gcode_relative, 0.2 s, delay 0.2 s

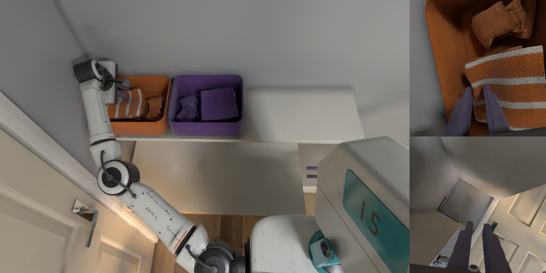R 404 -78 951, 8 98 -19, -93 1 -37, 18. L 608 600 1165, 47 0 -88, -88 0 -47, 20. Base. Camera -24 202 1923, 51 11 -86, 6 -99 -8

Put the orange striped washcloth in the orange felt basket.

T2 G91 G1 X-0.5 Y0.1 Z8.2
